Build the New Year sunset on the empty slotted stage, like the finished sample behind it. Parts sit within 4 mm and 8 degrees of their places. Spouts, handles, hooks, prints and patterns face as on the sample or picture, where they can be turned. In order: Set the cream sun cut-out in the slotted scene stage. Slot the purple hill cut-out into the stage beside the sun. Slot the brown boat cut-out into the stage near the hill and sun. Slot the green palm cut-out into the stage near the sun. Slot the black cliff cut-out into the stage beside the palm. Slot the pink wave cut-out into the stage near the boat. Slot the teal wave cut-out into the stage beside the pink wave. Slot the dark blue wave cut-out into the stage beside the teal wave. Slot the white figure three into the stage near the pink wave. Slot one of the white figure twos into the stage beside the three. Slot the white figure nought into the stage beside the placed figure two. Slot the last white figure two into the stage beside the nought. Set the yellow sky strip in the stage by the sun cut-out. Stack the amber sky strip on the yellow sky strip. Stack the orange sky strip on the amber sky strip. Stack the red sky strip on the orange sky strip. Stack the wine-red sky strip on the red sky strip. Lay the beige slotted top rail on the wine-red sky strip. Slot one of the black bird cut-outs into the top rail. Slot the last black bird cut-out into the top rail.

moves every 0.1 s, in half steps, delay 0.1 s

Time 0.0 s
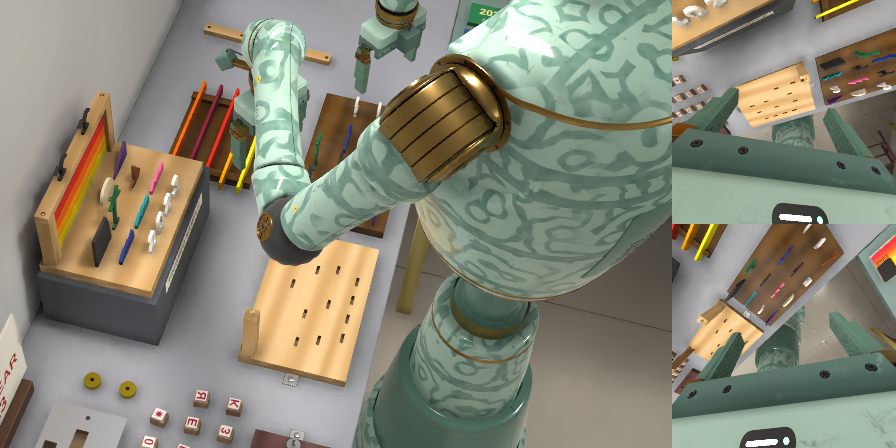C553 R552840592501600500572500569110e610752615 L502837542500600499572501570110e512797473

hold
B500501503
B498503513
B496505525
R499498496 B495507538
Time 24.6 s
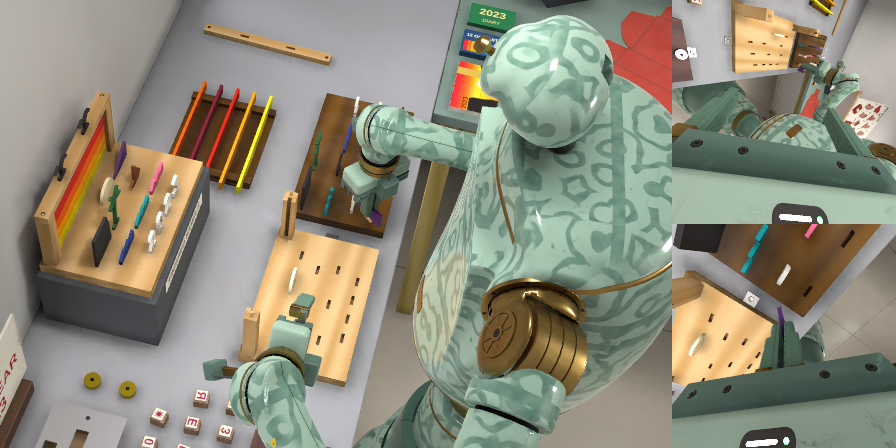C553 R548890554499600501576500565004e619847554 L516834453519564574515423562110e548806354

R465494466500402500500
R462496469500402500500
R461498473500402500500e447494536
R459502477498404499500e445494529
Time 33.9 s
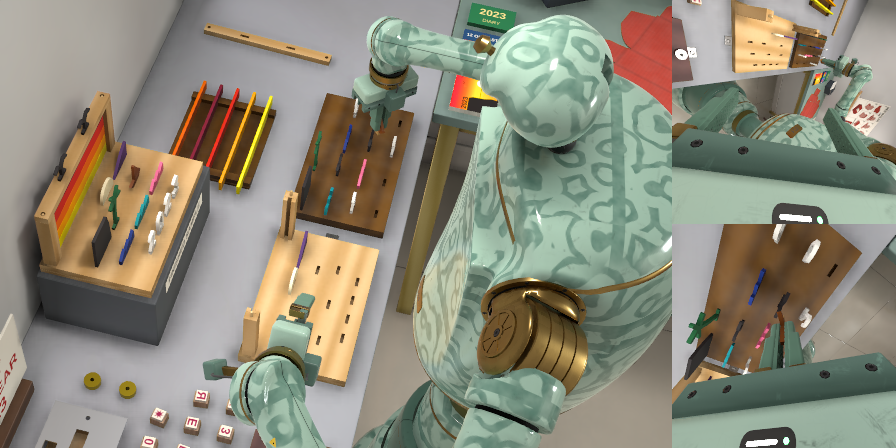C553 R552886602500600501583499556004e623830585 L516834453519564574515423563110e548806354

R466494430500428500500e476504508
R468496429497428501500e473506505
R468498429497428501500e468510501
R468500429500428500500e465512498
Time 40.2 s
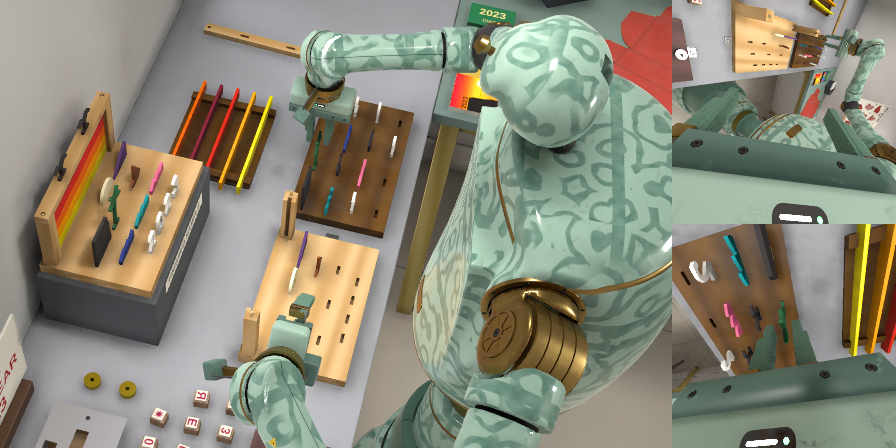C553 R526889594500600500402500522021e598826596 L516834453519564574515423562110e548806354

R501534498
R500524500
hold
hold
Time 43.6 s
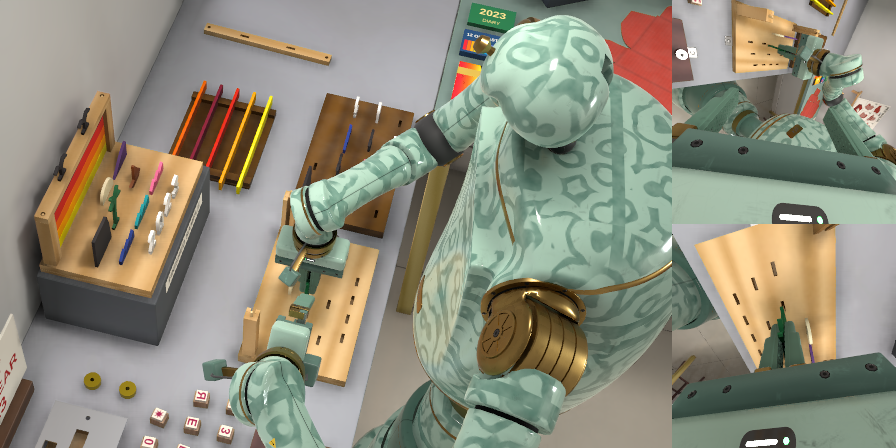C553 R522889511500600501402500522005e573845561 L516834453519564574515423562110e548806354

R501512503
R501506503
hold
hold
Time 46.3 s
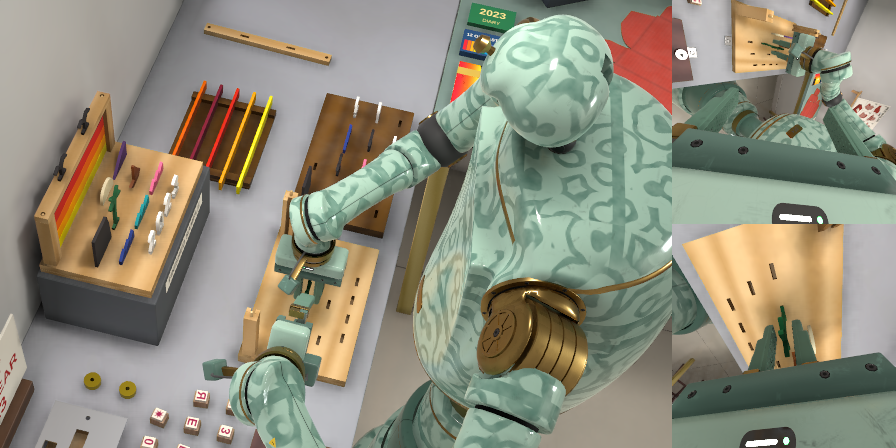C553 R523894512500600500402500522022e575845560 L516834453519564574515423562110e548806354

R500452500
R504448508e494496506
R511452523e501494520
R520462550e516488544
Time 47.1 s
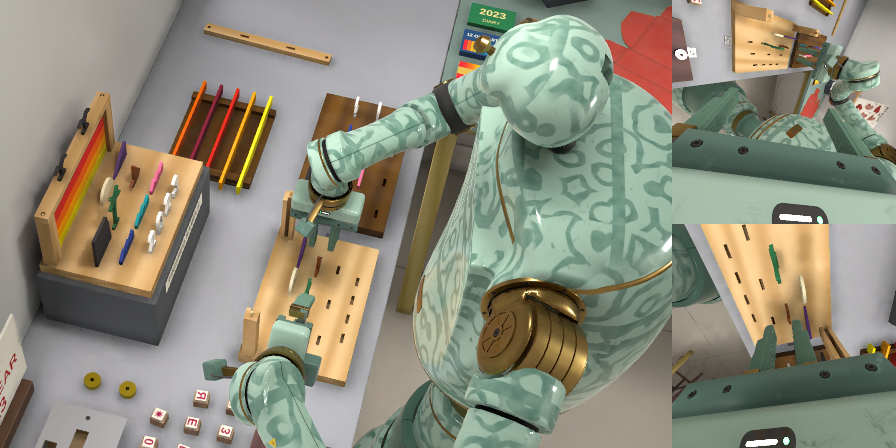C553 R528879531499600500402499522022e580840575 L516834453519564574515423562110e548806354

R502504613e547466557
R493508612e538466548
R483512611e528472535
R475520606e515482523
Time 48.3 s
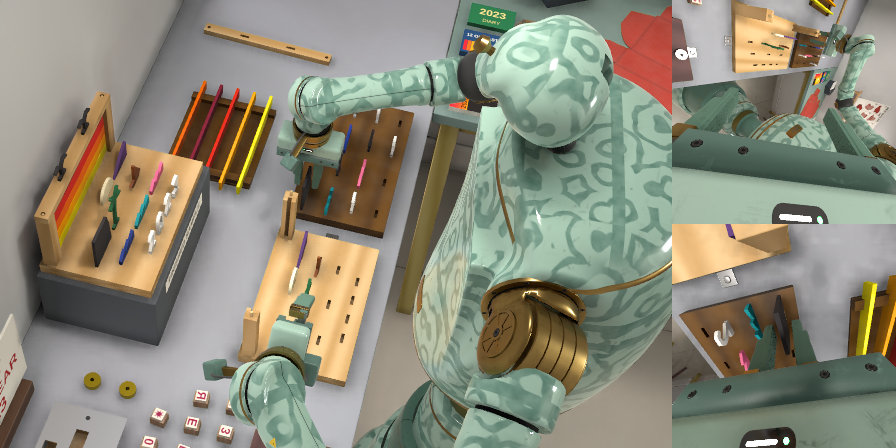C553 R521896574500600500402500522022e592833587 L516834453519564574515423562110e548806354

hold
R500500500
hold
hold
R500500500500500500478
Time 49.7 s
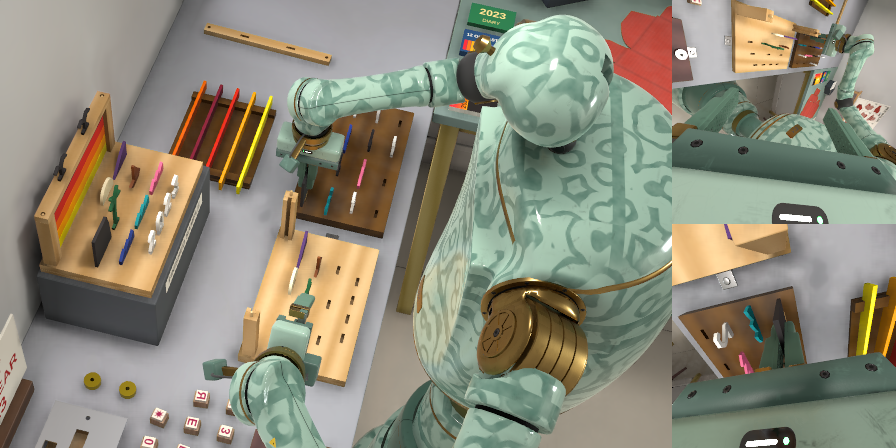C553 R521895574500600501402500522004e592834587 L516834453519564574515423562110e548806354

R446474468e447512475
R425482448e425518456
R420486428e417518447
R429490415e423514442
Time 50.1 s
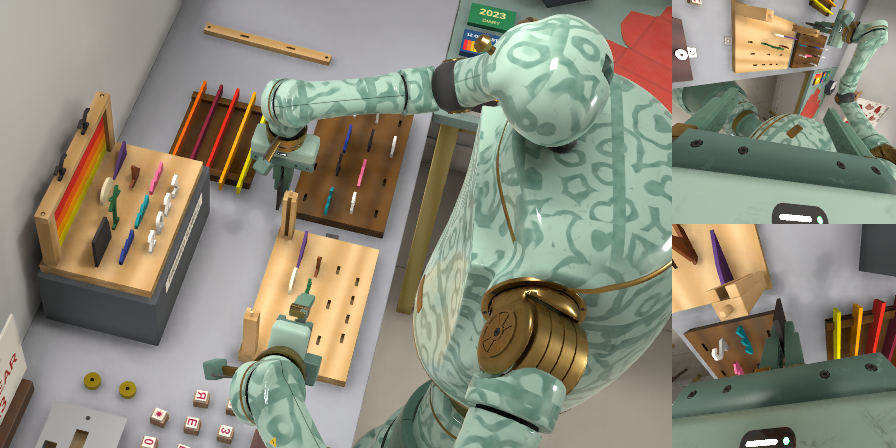C553 R508890565500600500402500522004e580835582 L516834453519564574515423563110e548806354

R445494404e437514439
R463494395e450514437
R484496390
R500496387
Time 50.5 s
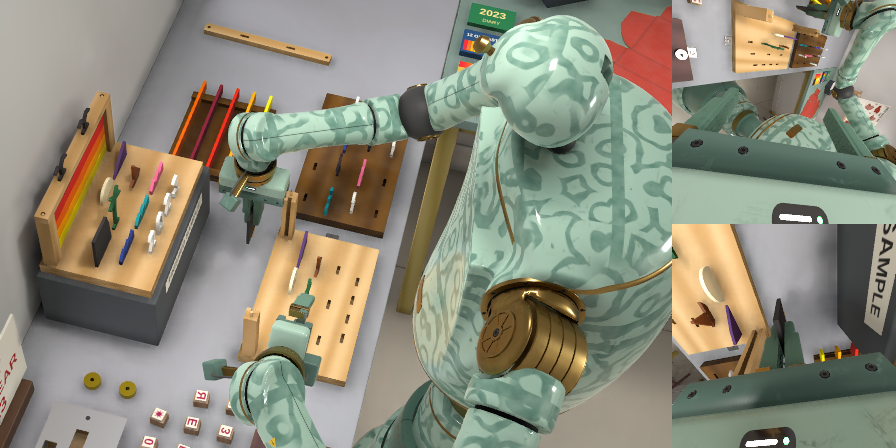C553 R497889544500600501403500522004e566838569 L516834453519564574515423563110e548806354

R517496387
R533496391
R546500397
R555502401498500499500e522522446
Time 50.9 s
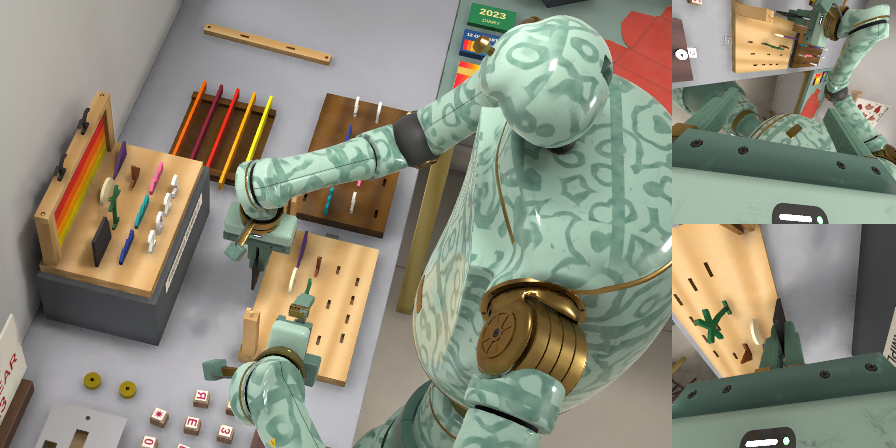C553 R502888519499600501403499522004e564842557 L516834453519564574515423562110e548806354

R561504407
R563508414
R550514437
R536520460
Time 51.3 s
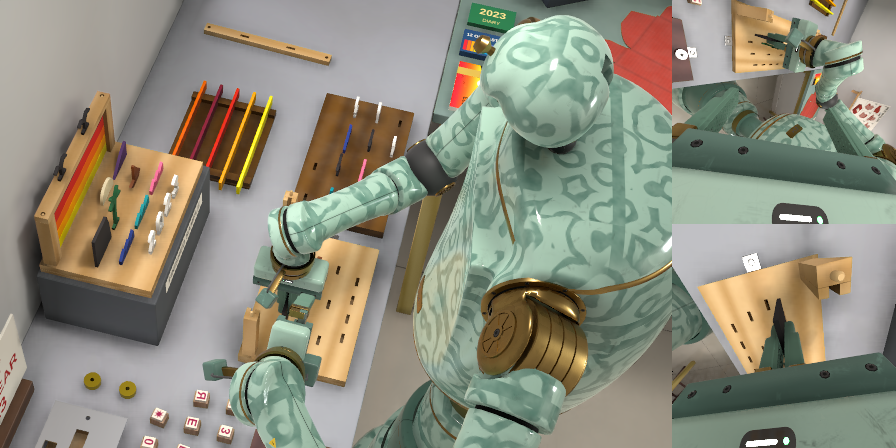C553 R515890500499600500403499522004e570847546 L516834453519564574515423562110e548806354

R520520480
R506516494
R502512501
hold
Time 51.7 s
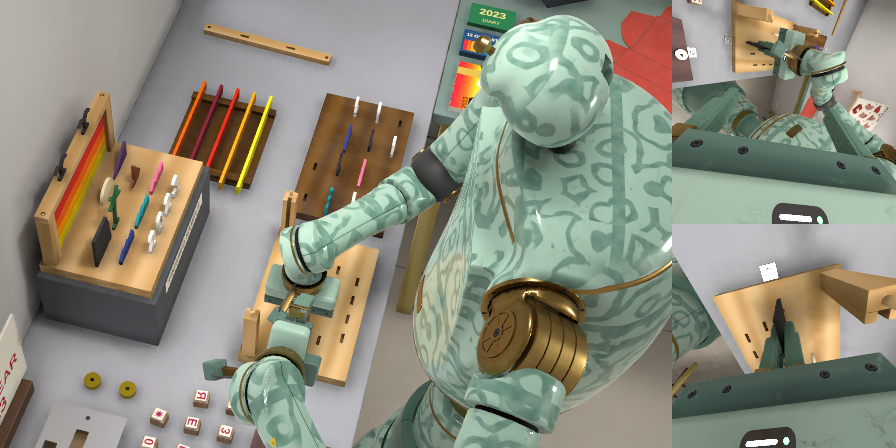C553 R519894496500600500403500522004e572848544 L516834453519564574515423562110e548806354

R500502500
hold
R500500500
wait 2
R502502501
R502506501
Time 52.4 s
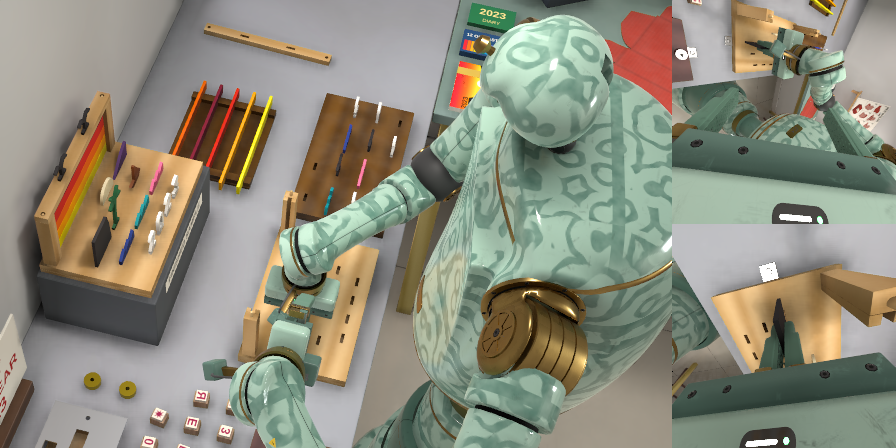C553 R519895496500600500402500522004e572848544 L516834453519564574515423562110e548806354

R502508501
R500508500
R500510500
R499510502
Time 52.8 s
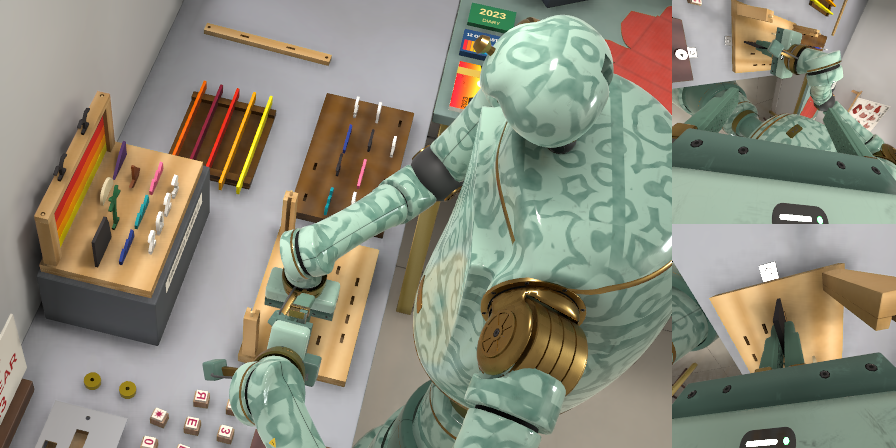C553 R519896496500600500403500522004e572848544 L516834453519564574515423562110e548806354

R500510500
R500508500
R502504501
R502502501
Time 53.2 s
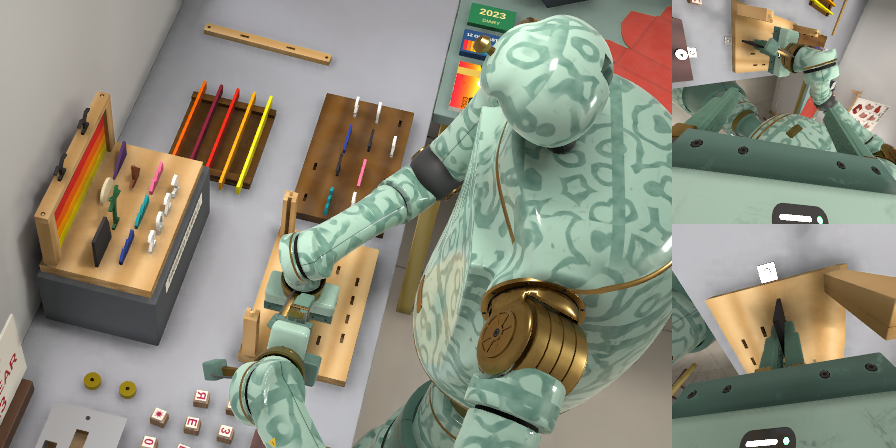C553 R519899496500600500403500522004e572848544 L516834453519564574515423562110e548806354

hold
hold
R500502500500500500518
hold
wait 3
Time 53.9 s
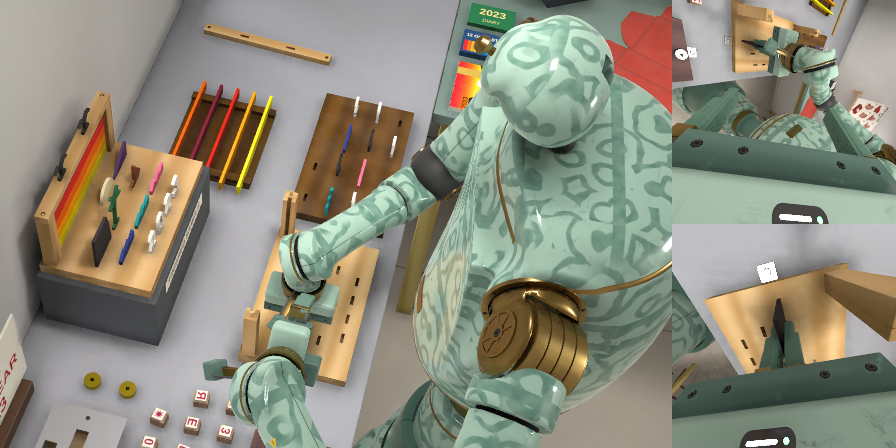C553 R519899496500600500402500522004e572848544 L516834453519564574515423562110e548806354

hold
R502496501
R502494501
R500488500
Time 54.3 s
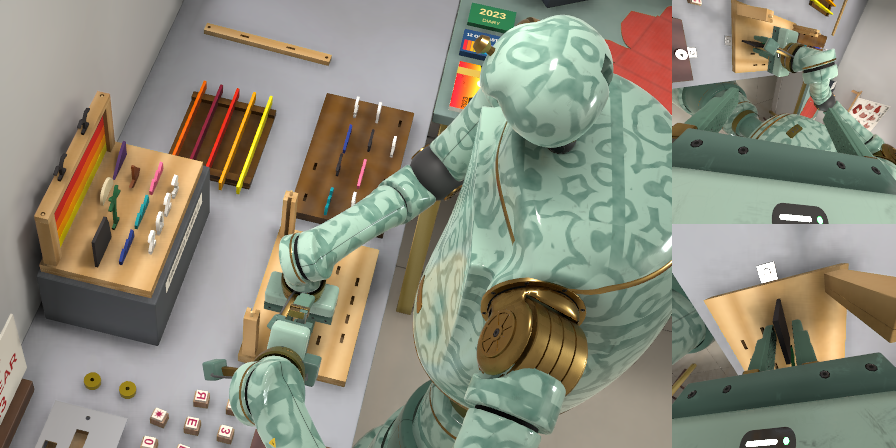C553 R519899496500600500402500522022e572848545 L516834453519564574515423562110e548806354

R500480500
R500468500
R500454500
R502448507
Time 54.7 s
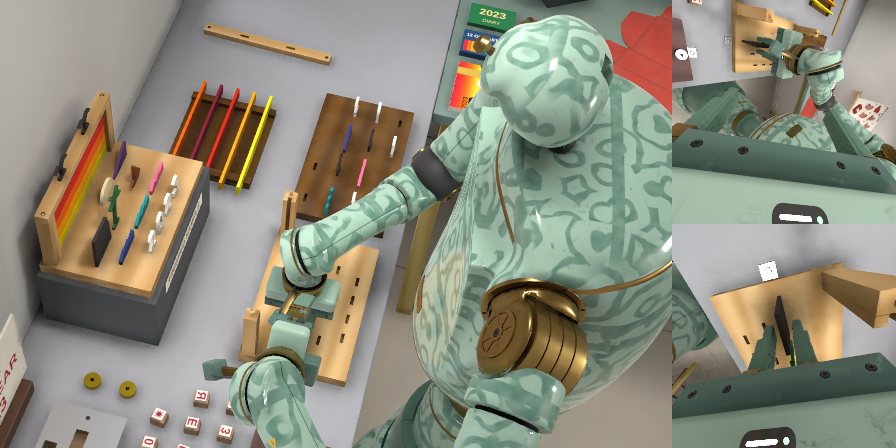C553 R519895496500600500402500522022e572848544 L516834453519564574515423562110e548806354

R506454519
R515460541
R523462572e521498554
R530470594e513482600
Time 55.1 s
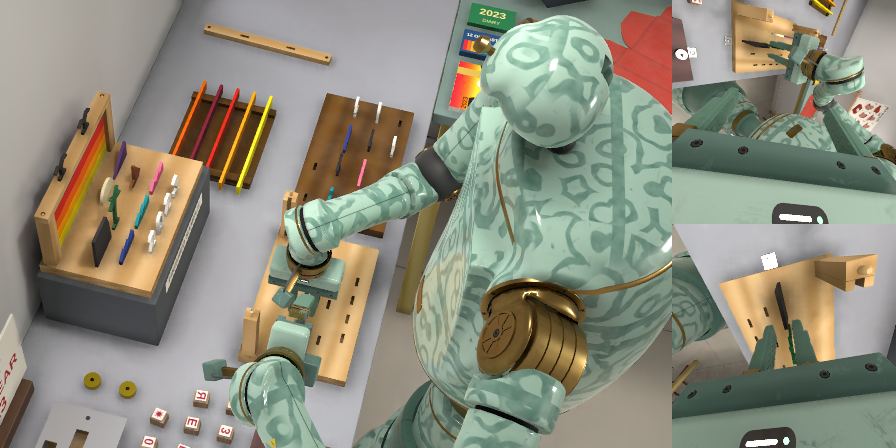C553 R520884501499600500402499522022e574848545 L516834453519564574515423562110e548806354

R533480603e507464632
R534488606e521456629
R535496608
R535502608
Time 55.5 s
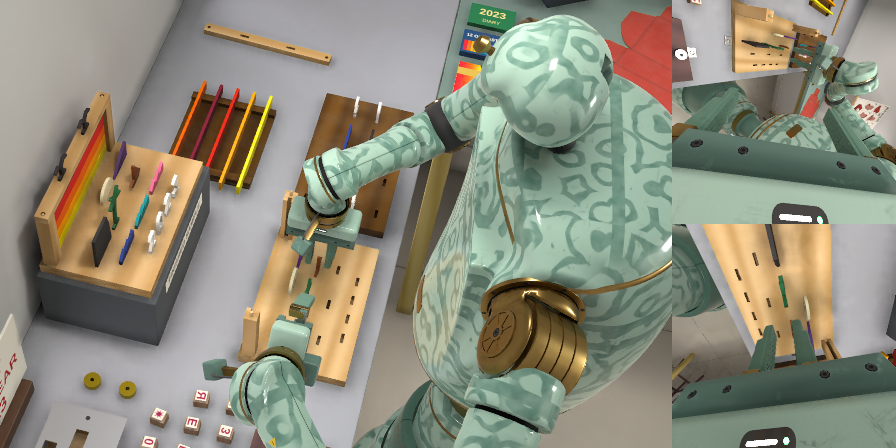C553 R527879522499600500402499522022e578842570 L516834453519564574515423562110e548806354

R536506607e570464570
R536512607e574462561
R534518606e571456556
R534522606e569452550
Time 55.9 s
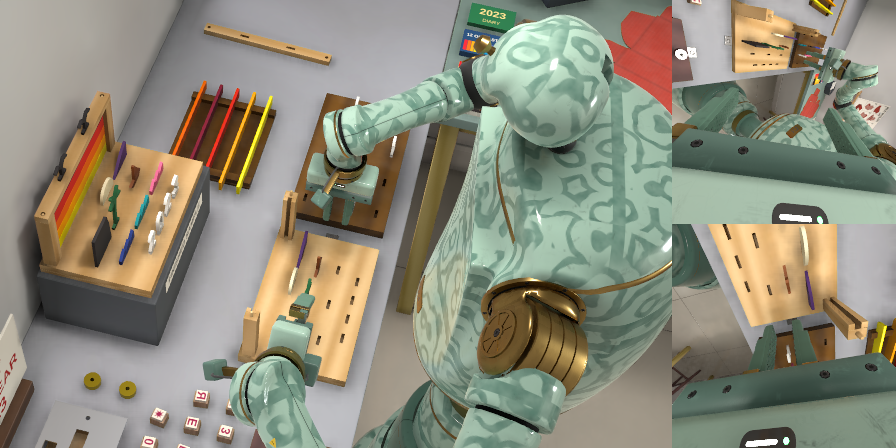C553 R534880546500600500402500522022e593834587 L516834453519564574515423562110e548806354

R533526603e563450542
R534532601e558452534
R532536599e551458525
R531544592e542470513
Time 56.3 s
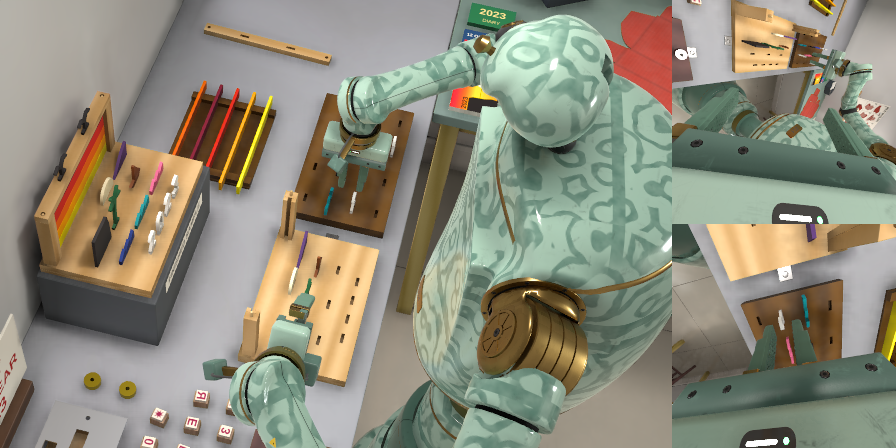C553 R541886568500600500402500522022e608823597 L516834453519564574515423562110e548806354

R528552582e531486503
R520552562
R511546534
R504538512
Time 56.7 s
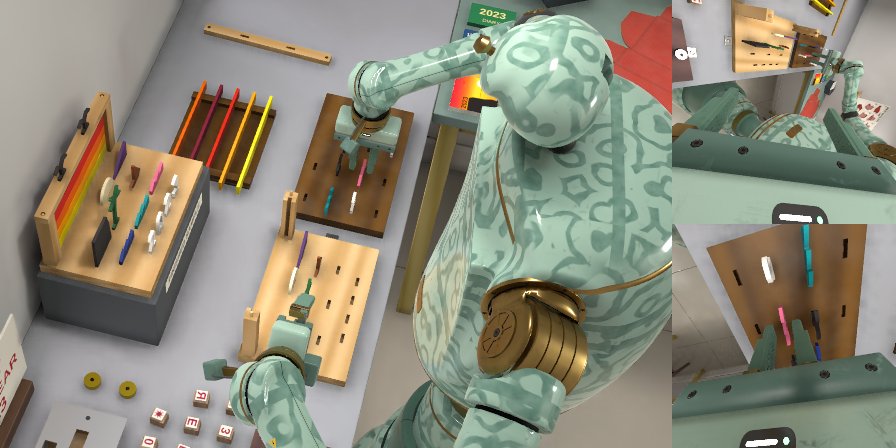C553 R547897586500600500402500522022e615819598 L516834453519564574515423562110e548806354

R502532501
R501522498
hold
hold
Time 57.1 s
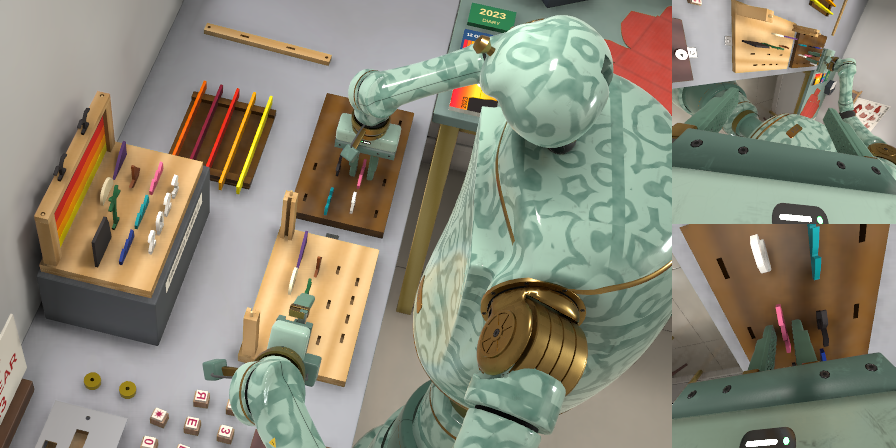C553 R547904588500600500402500522022e614823595 L516834453519564574515423562110e548806354

R500500500
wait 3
R500498500500500500478
hold
hold
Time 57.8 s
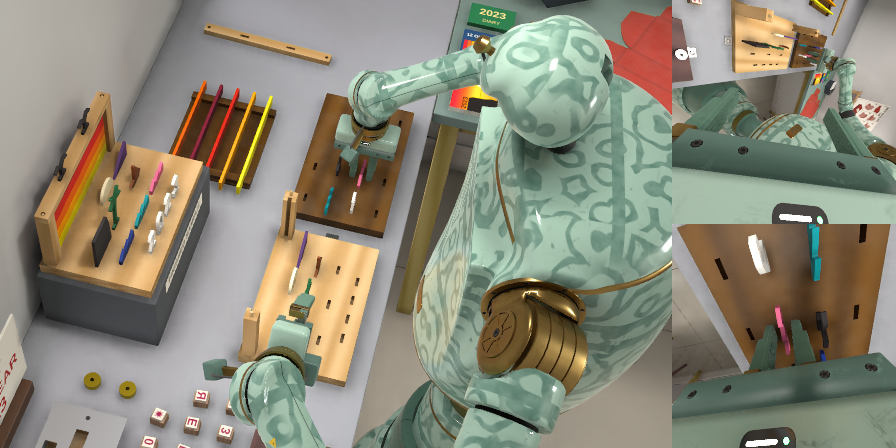C553 R547904588500600500402500522006e614823595 L516834453519564574515423562110e548806354

hold
hold
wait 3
R499500497
hold
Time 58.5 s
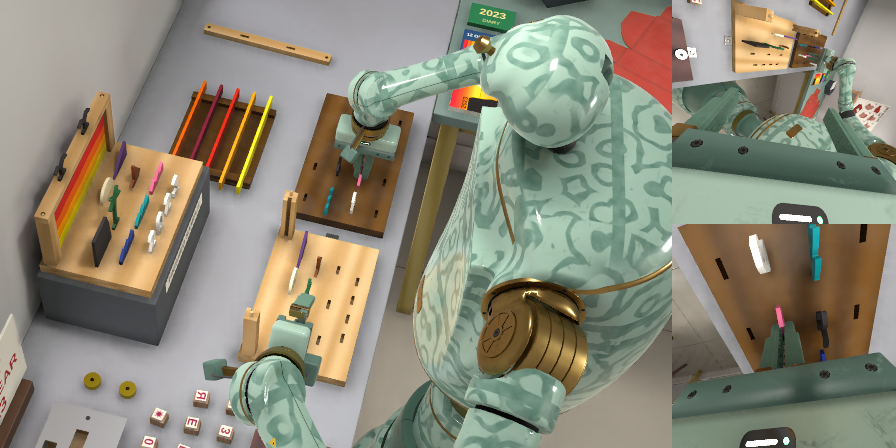C553 R547904588500600500402500522004e614823595 L516834453519564574515423562110e548806354

hold
hold
R500486500
R499470497
R497448486
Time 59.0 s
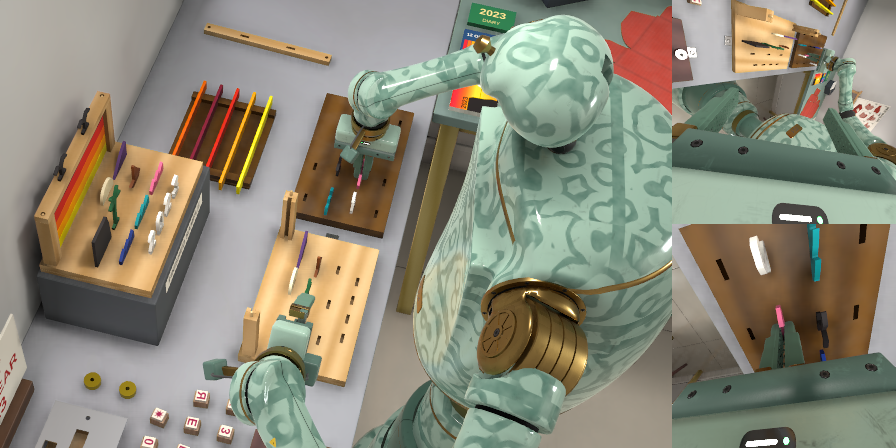C553 R547903588500600500402500522004e614822596 L516834453519564574515423562110e548806354

R493434468e498478516
R488436438e487494506
R483444411e474514497
R480464395e463538480
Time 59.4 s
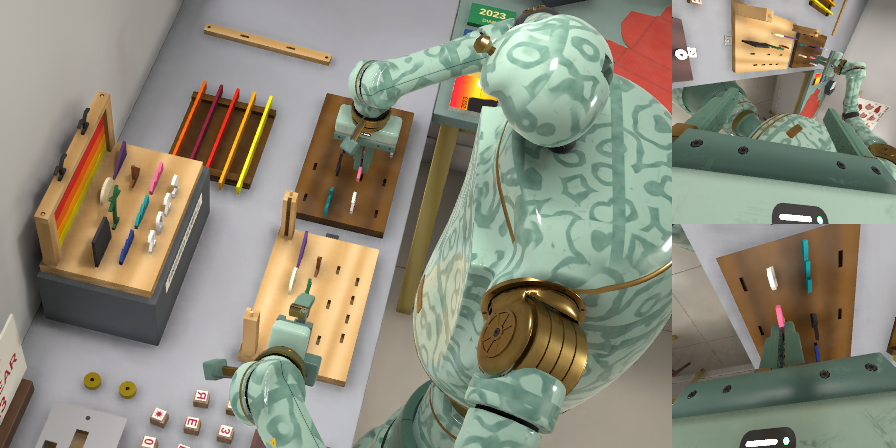C553 R546890580500600500402499522004e613818599 L516834453519564574515423562110e548806354

R477484387e453556464
R475502387e451566448
R476516389e454570434
R477530394e461566426
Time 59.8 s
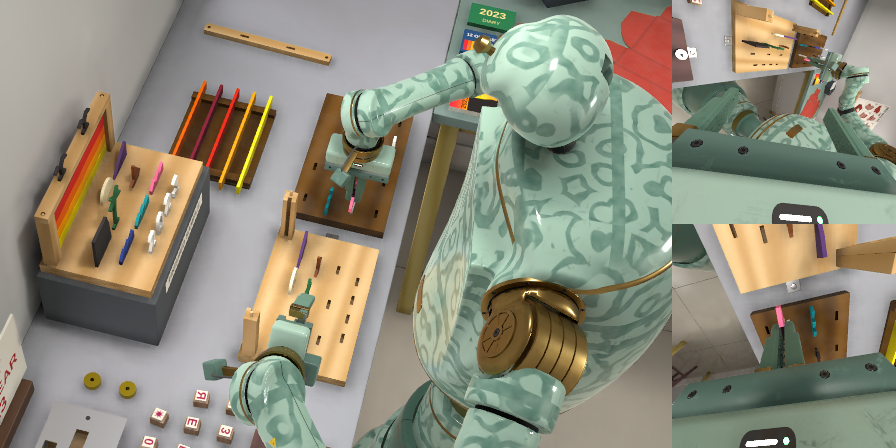C553 R541886557500600501402500522004e604829592 L516834453519564574515423563110e548806354

R480542403e468556425
R486546427
R493542455
R497532480
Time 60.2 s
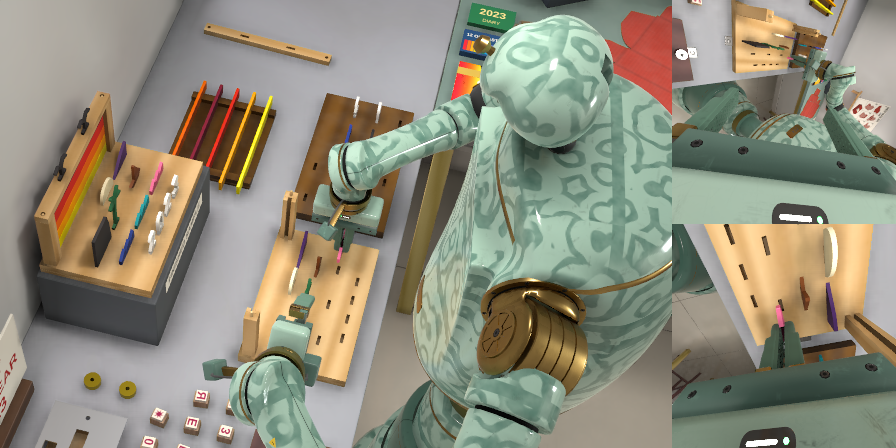C553 R537895536500600501402500522004e597842576 L516834453519564574515423563110e548806354

R499522496
R502512501
R502506501
hold
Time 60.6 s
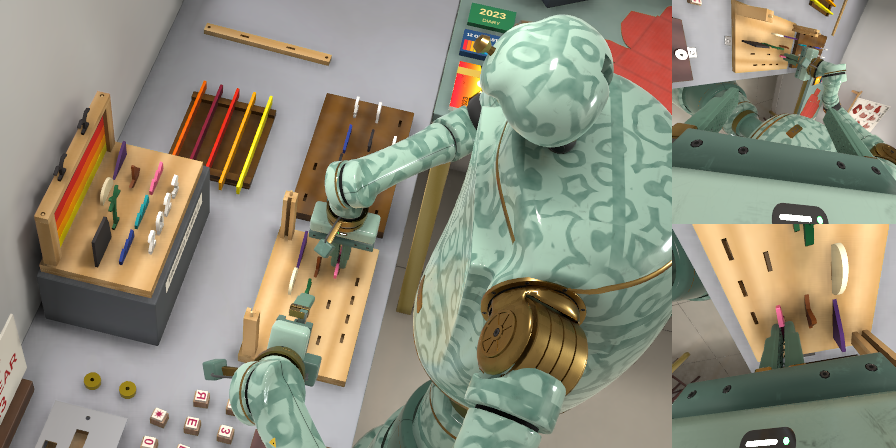C553 R536900534500600500402500522004e597843573 L516834453519564574515423562110e548806354

hold
hold
R500502500
R500504500
R500506500
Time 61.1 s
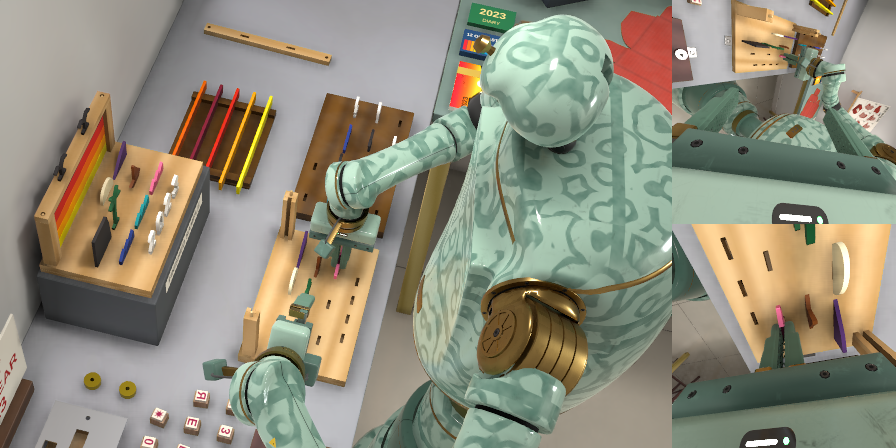C553 R537901534500600500402500522004e597843573 L516834453519564574515423562110e548806354

R500508500
R500510500
R500510500
R500510500
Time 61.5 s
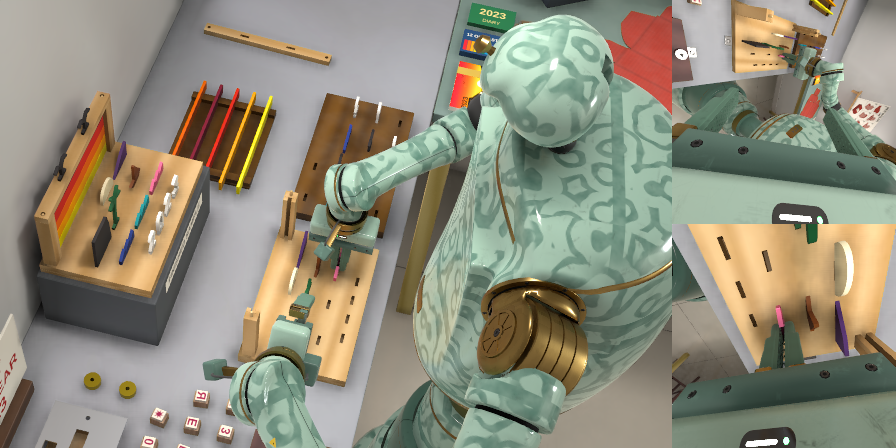C553 R537903534500600500402500522004e597843573 L516834453519564574515423562110e548806354

R500508500
R500506500
hold
hold
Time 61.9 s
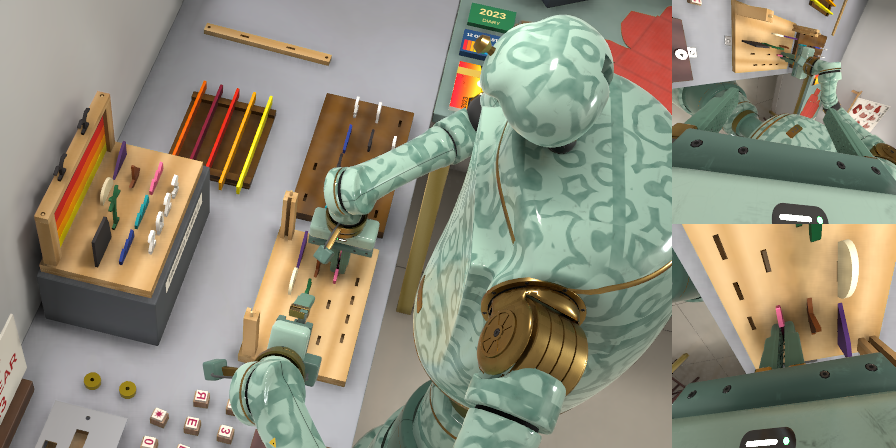C553 R537904534500600500402500522004e597843573 L516834453519564574515423562110e548806354

R500502500500500500518
hold
hold
hold
R500498500
